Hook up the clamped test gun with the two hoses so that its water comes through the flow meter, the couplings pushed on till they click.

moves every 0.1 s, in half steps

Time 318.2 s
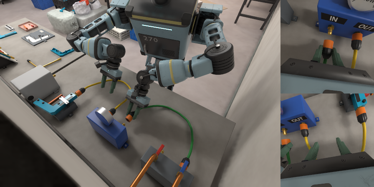C550 R451654388469586460421500561058e405616454 L484665353464581453421500561031e574589369

L492500486
L486500481
L484500477500498500500
L483500475
L484500477
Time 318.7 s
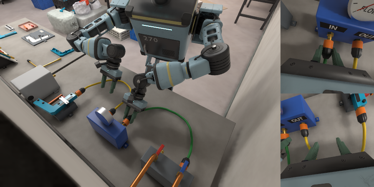C550 R451654388469586460421500561058e405616454 L480665347465581453420500560031e571590370

L484498477
L483498475
L481498472
L480498470
L478500464
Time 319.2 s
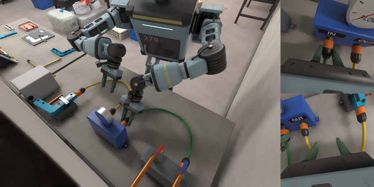C550 R452653389469586459421500561058e405616454 L477665344466582455420500560031e568591370

L478500464
L487498480
L496498490
L502498499
L506498506
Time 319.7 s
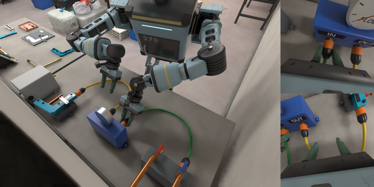C550 R451654388469586460421500561058e405616454 L477665344465582454420500560031e568591370

L506498506
hold
L506498506
hold
L506498506500500500527
hold
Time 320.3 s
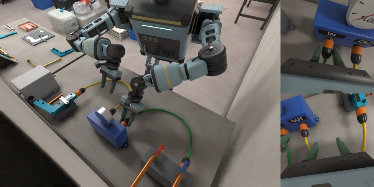C550 R451654388469586460421500561058e405616454 L477665344464581453420500561042e569591370

L506498506
hold
L500500500
L502494503
L507484507
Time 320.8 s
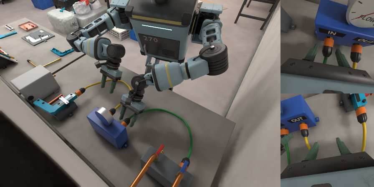C550 R451654388469586460421500561058e405616454 L478665345464581453420500560058e570590370

L511472514
L515460521500500500505e514464501
L526452527e528460499
R500500500 L537450526500500500511e541462498
L551452525
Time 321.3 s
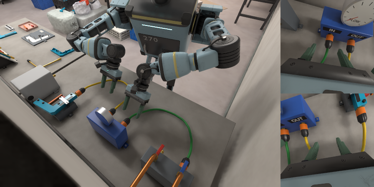C550 R451654388469586460421500561058e405616454 L484654351464581453420500560071e576582370

L560454525500500500511
L565456526
L567458525502500499508
L564462520
L554470516500500500503
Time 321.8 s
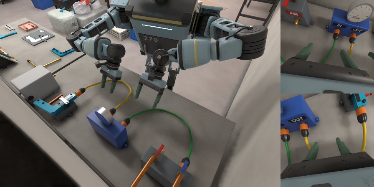C550 R451654388469586460421500561058e405616454 L503641358464581453420500560093e594574371

L538478512
L521486508
L509494504
hold
hold
